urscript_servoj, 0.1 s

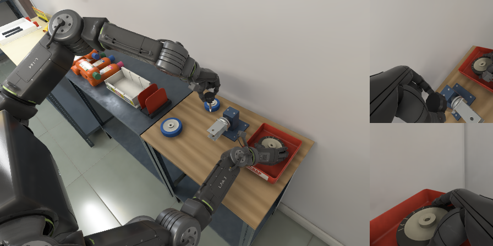R joints 41 7 -31 50 -30 -39 124, 747 -176 29, 71 33 -62, 50 -86 10, 81, tips 13 -15 101, 18 90 104, 3 91 105, -12 88 103, -23 84 88. L joints 115 13 -114 84 79 -62 74, 607 -4 277, 0 0 -100, -100 4 0, 20, tips 13 -17 104, 13 -60 105, 5 -38 53, -8 -36 47, -19 -35 43. Torso joints 733. Base. Camera 295 -407 741, 30 59 -75, 79 -59 -15
servoj([0.7092, 0.1235, -0.5413, 0.8671, -0.5300, -0.6722, 2.1680]) # right
rq_move(0) # right
set_thumb([0.013, -0.015, 0.101]) # right
set_index([0.018, 0.090, 0.104]) # right
set_middle([0.003, 0.091, 0.105]) # right
set_ring([-0.012, 0.088, 0.103]) # right
set_little([-0.023, 0.084, 0.088]) # right
servoj([2.0047, 0.2303, -1.9818, 1.4704, 1.3868, -1.0802, 1.2955]) # left
rq_move(193) # left
set_thumb([0.013, -0.017, 0.104]) # left
set_index([0.013, -0.060, 0.105]) # left
set_middle([0.005, -0.038, 0.053]) # left
set_ring([-0.008, -0.036, 0.047]) # left
set_little([-0.019, -0.035, 0.043]) # left
set_torso([0.733])
set_base([0.000, 0.000, 0.0000])

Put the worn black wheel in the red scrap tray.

servoj([0.7110, 0.1181, -0.5407, 0.8494, -0.5418, -0.6629, 2.1796]) # right
rq_move(8) # right
set_thumb([0.011, -0.001, 0.104]) # right
set_index([0.014, 0.070, 0.108]) # right
set_middle([0.005, 0.076, 0.107]) # right
set_ring([-0.008, 0.080, 0.104]) # right
set_little([-0.023, 0.085, 0.088]) # right
servoj([2.0043, 0.2301, -1.9816, 1.4696, 1.3872, -1.0800, 1.2947]) # left
rq_move(241) # left
set_thumb([0.013, -0.031, 0.101]) # left
set_index([0.015, -0.046, 0.102]) # left
set_ring([-0.008, -0.035, 0.047]) # left
set_little([-0.018, -0.035, 0.043]) # left
set_base([0.000, 0.000, 0.0001])
